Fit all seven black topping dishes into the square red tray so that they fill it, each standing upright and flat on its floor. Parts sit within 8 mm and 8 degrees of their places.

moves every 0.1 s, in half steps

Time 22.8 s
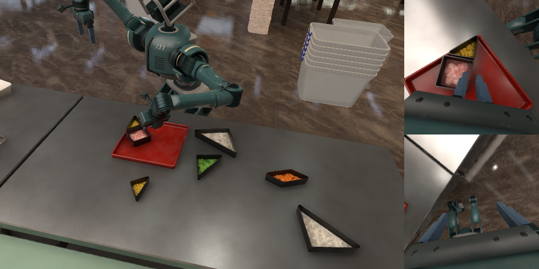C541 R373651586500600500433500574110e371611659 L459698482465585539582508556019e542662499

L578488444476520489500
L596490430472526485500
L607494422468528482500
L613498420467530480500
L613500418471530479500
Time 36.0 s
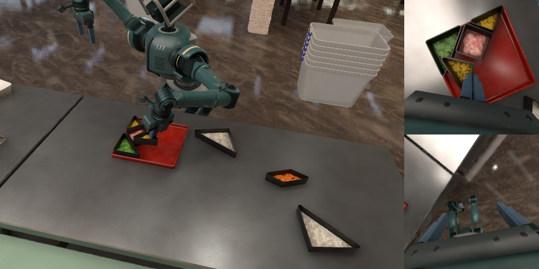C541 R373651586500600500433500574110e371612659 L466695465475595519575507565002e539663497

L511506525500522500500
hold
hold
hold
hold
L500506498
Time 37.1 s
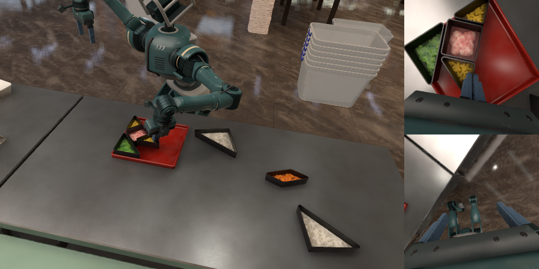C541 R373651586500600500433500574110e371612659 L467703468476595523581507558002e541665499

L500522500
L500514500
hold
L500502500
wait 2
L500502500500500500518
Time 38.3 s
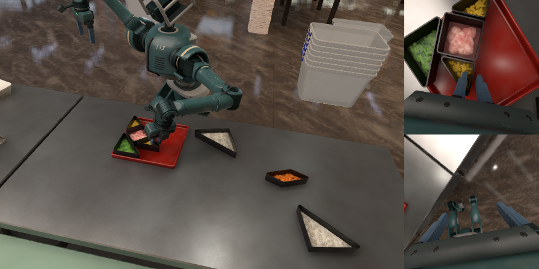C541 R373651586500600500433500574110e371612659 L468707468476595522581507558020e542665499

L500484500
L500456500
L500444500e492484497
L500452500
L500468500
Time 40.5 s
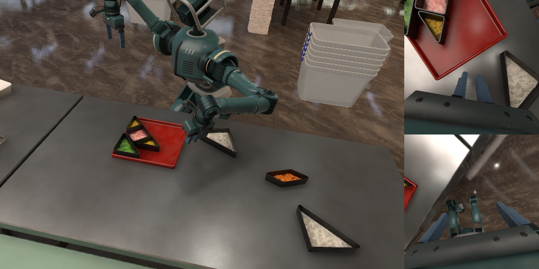C541 R411651579500600500433500574110e409611652 L506695461476595522581507558020e578663491

B472536500
B473534500
B475532500
B477530500
B480527500
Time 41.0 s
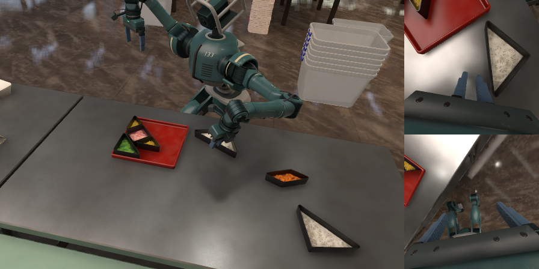C541 R434651575500600500433500574110e432611648 L529695457476595522581507558020e601663487

B483522500
B487517500
B490513500
B494508500
hold
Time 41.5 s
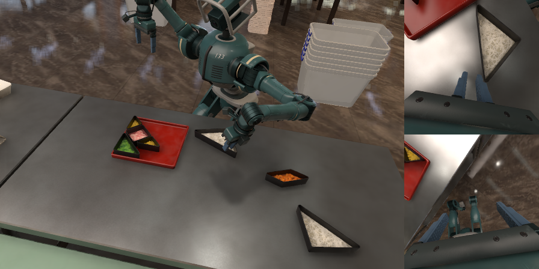C541 R445650573500600500433500574110e443611646 L540695455476595522581507558020e612663485

hold
hold
hold
hold
L517494490500496496500
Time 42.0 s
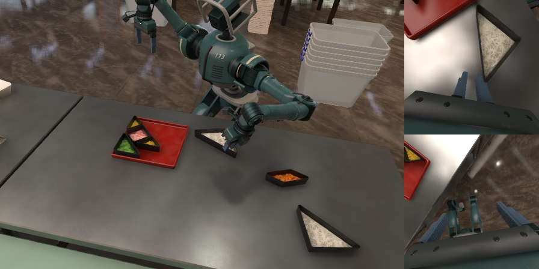C541 R445651573500600500433500574110e443611646 L540695455476595522581507558020e612663485

L536490479499492492500
L560490466497486488500
L581494454496480484500
L594498446496476480500
L596502444493476479500
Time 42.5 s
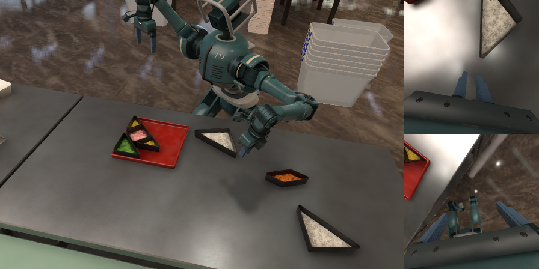C541 R445651573500600500433500574110e443611646 L557694445485597517572499569020e615663487

L600506443491474479500
L600510443492474481500
L594512446492476483500
L585514451492480483500
L568516459492484487500
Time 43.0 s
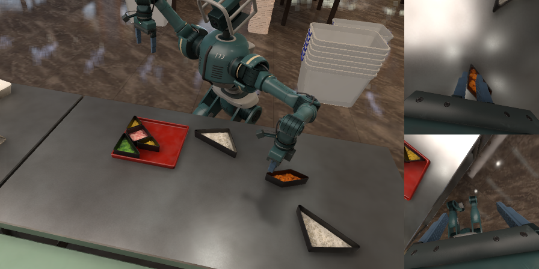C541 R445651573500600500433500574110e443611646 L582696430499600508555494584020e617664489

L547516472495488491500
L524510485497494494500
hold
hold
hold
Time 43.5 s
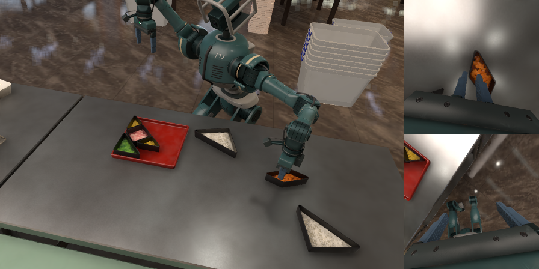C541 R445651573500600500433500574110e443611646 L588698426503600505550494586020e617664489

L500500500
hold
hold
L498500498
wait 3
L500516502
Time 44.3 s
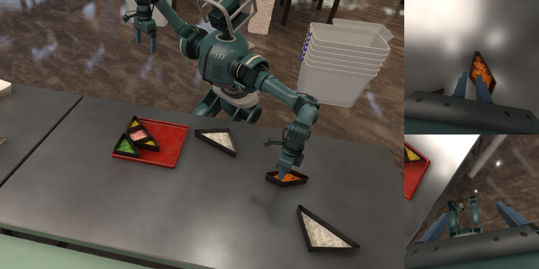C541 R445651573500600500433500574110e443611646 L588698426503600505550494586020e617664489

L500534502
L502544500
L500542500
L500532500
L500518500
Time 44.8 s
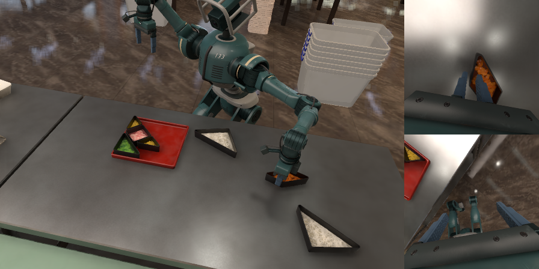C541 R445651573500600500433500574110e443611646 L588708426503600505550494586020e619666490

L500508500
hold
hold
L500500500500500500480
hold
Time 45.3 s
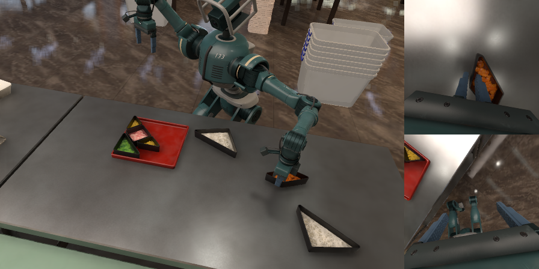C541 R445651573500600500433500574110e443611646 L588709426503600505550494586011e619666490

hold
hold
L500498500
L500488500
L500474500
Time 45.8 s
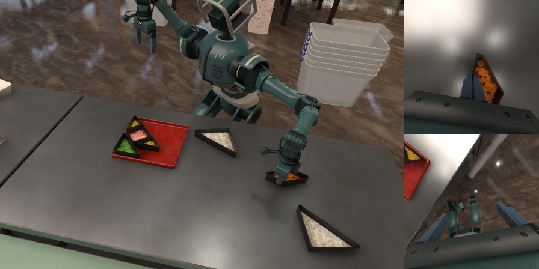C541 R445651573500600500433500574110e443611646 L588707426503600505550494586002e619666490

L500456500
L500444500
L500446500
L500458500
L500478500
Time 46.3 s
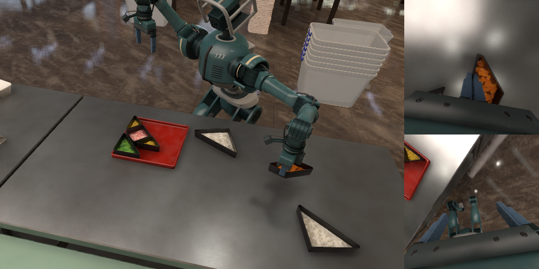C541 R445651573500600500433500574110e443611646 L588695426502600505550494586002e617664488

hold
hold
L477496507500484500500
L450494516500466500500
L422492524500448498500e483490492
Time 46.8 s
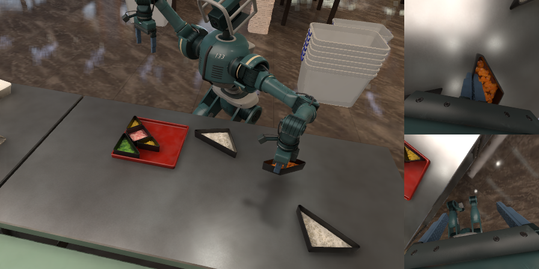C541 R445651573500600500433500574110e443611646 L581694428502600505534494594002e616664488

L401494528502434498500e476486487
L385494530500422500500
L377498531500416500500
L379498531502416500500
L379498531502416500500
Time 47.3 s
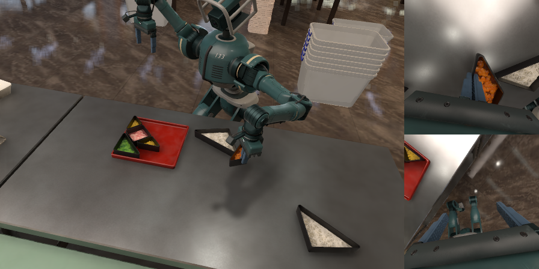C541 R445651573500600500433500574110e443611646 L549693437498600506462494592002e606660483

L377498529500414500500
L380500527500416500500
L380500525500416500500e429482481
L380500525500416500500
L380500523500414500500
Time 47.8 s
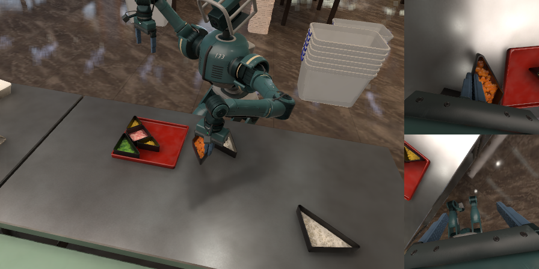C541 R445651573500600500433500574110e443611646 L517694445495600502408494539002e588657477

L382502523500414502500
L384504522500414502500
L388504524500416500500
L394504523500420500500
L404504520500428500500
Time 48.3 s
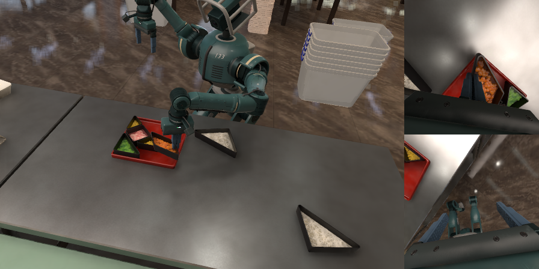C541 R445651573500600500433500574110e443611646 L487695451495600498407494464002e562654477

L429506515500446502500
L451506510500462502500
L476504503500478500500
L492500501
hold
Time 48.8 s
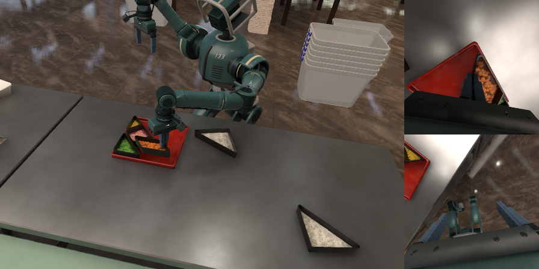C541 R445651573500600500433500574110e443611646 L478696453495600497419494442002e550654480

L502498500498500502500
hold
L500500500
hold
L498506502
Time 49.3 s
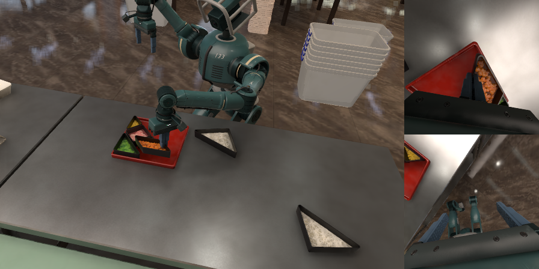C541 R445651573500600500433500574110e443611646 L478696453494600496419493442002e551654479

L499514504498502500500
L498528502
L500540500
L500540500
L500532500e504508498
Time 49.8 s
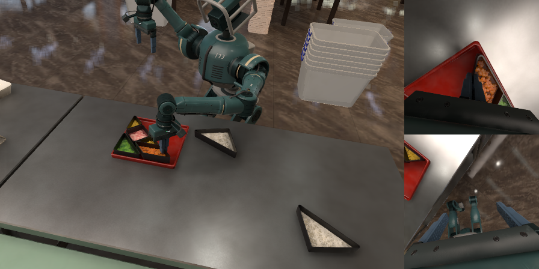C541 R445651573500600500433500574110e443611646 L477705454494600495418493443002e552657479

L500522500e506502499
L500514500
hold
hold
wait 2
L500502500500500500517
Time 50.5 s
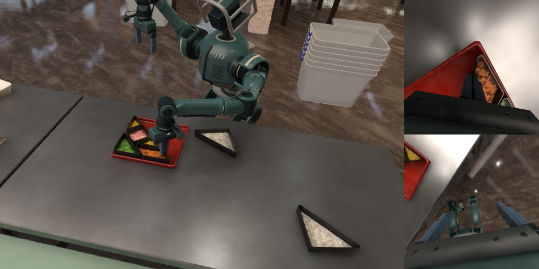C541 R445651573500600500433500574110e443611646 L477707454494600495418492443002e552658478

hold
hold
hold
L500484500
L500456500
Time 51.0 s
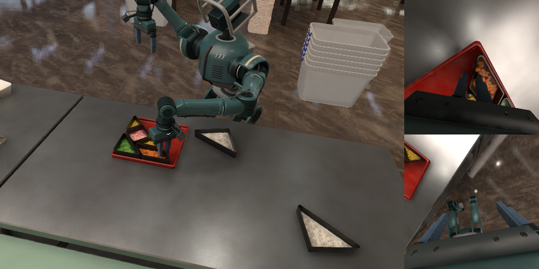C541 R445651573500600500433500574110e443611646 L477707454494600495418493443019e552657478

L509446505502498500500
L526464511502494500500
L551480518504490498500
L574486529505486495500
L591488539505484495500
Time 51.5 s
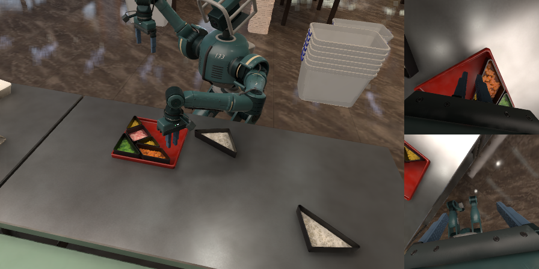C541 R445651573500600500433500574110e443611646 L487697458496600497423495437019e562654477

L600490542505482495500
L604494542505480493500
L604498544507480493500
L602500542507480493500
L595504539505482493500
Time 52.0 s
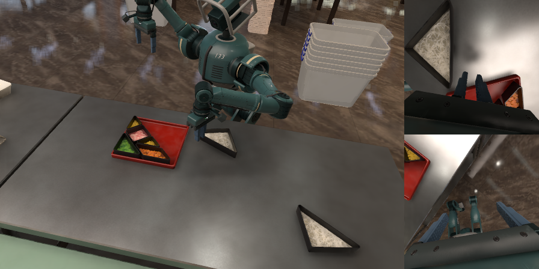C541 R445651573500600500433500574110e443611646 L515696469501600502435502424019e588656477

L579508533505486495500
L560512527505488495500
L536510516
L515506506
hold
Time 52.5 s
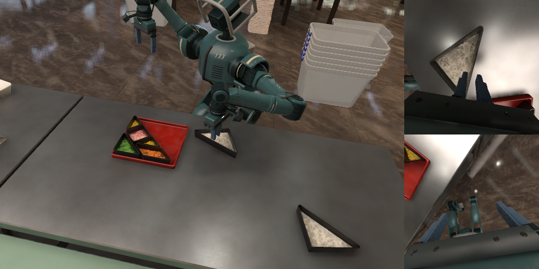C541 R445651573500600500433500574110e443611646 L528698474503600504442505419019e600659480

L500500500
hold
L500508500500498500500
L498524500
L498538500
L500544500e504506501
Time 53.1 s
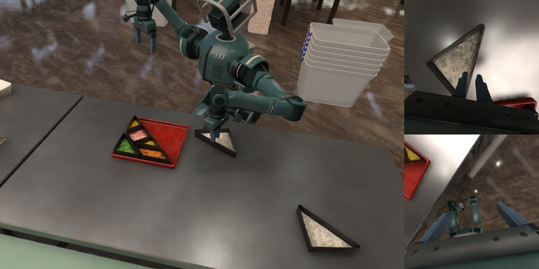C541 R445651573500600500433500574110e443611646 L528703474503600505442506419019e600660480

L500538500e504504501
L500524500e504502501
L500514500
hold
hold
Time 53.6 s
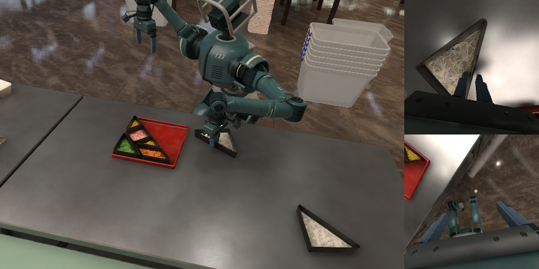C541 R445651573500600500433500574110e443611646 L528709474503600505442506419019e601661480

L500500500500500500481
hold
hold
hold
L500498500
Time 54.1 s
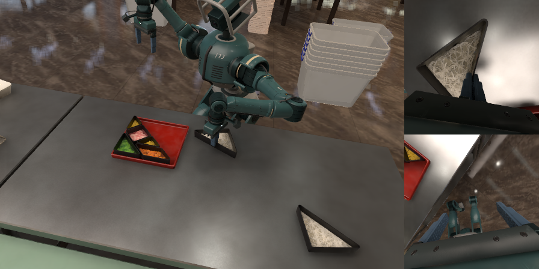C541 R445651573500600500433500574110e443611646 L528709474503600505442506419003e601661480

L500488500
L500474500
L500454502
L500442502
L500444500
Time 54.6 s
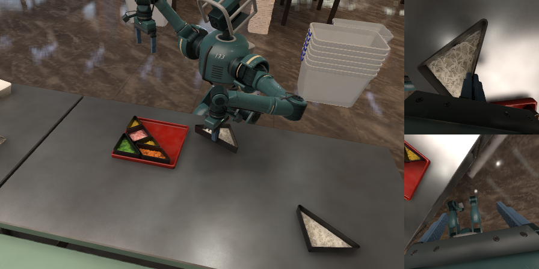C541 R445651573500600500433500574110e443611646 L528700474503600504442505419002e600659480

L500458500
L500478500
hold
hold
L489496507500516500500
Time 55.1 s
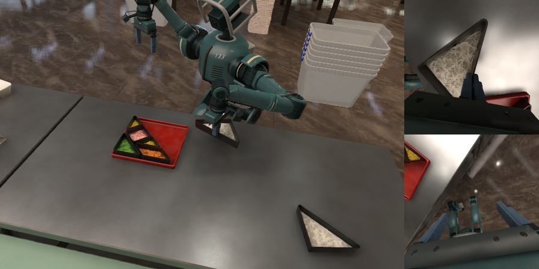C541 R445651573500600500433500574110e443611646 L528695474503600504442505419002e599658480

L477492513500534498500
L464492521500552498500
L455494526502568500500
L447496529502578500500e444484489
L443496529502580500500
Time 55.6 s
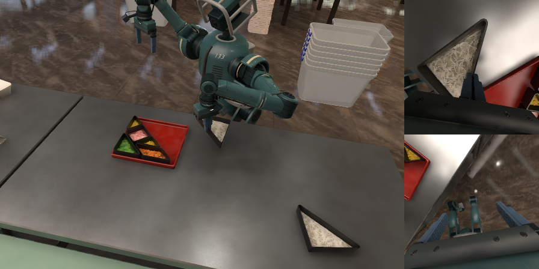C541 R445651573500600500433500574110e443611646 L518694480506600502409506459002e589655477

L441496529500580500500
L441498529500582500500
L439500528500582500500
L437500526500584500500
L435500528500584500500e434488504
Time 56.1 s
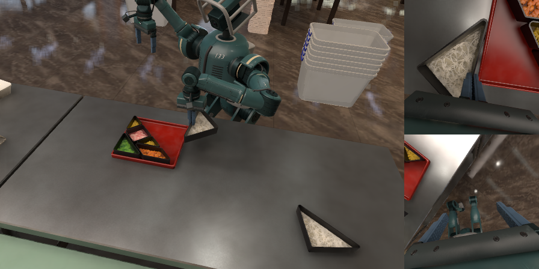C541 R445651573500600500433500574110e443611646 L502693488506600498406506534002e571653476

L433500528500584500500
L433500528500584500500
L431502531500584500500
L431502531500582500500
L429504531498582500500
